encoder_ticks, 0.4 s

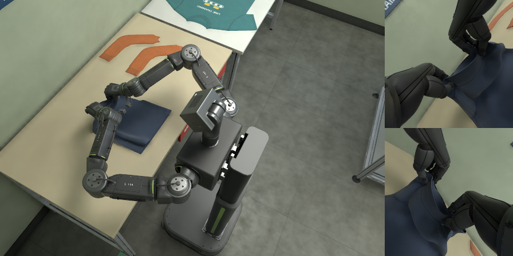R joints 106 34 -108 103 -138 51 -109, 629 -66 958, 37 1 -93, 87 34 35, 0, tips 13 30 104, 19 43 106, 1 43 106, -11 39 103, -23 39 92. L joints 89 31 -87 101 37 -64 60, 628 39 959, 37 1 -93, -88 31 -35, 0, tips 19 -47 99, 16 -67 108, 5 -46 106, -11 -59 102, -23 -61 92. Torso joints 620. Base. Camera -109 542 2158, 21 -47 -86, -88 -48 5
3252,2437,815,3214,482,2626,804,0,13,30,104,19,43,106,1,43,106,-11,39,103,-23,39,92,3061,2400,1062,3194,2471,1316,2735,0,19,-47,99,16,-67,108,5,-46,106,-11,-59,102,-23,-61,92,620,0,0,2048

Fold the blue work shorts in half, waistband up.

3248,2434,814,3205,484,2620,800,0,17,63,86,14,21,94,4,32,100,-10,38,102,-23,40,92,3060,2396,1061,3183,2473,1321,2732,0,16,-61,89,17,-65,108,4,-34,100,-11,-60,102,-23,-60,92,620,-104,-3,2048
